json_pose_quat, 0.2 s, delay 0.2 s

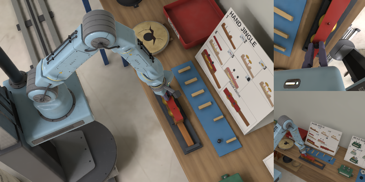R 495 -170 71, 22 -25 -94, -76 -65 0, 14. Camera 253 -792 1454, 9 45 -89, 92 -38 -10
{"arm": {"position": [0.495, -0.170, 0.071], "rotation": [0.071, 0.894, -0.415, 0.153], "gripper": 0.014}}

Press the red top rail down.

{"arm": {"position": [0.495, -0.170, 0.062], "rotation": [0.070, 0.894, -0.415, 0.151], "gripper": 0.000}}
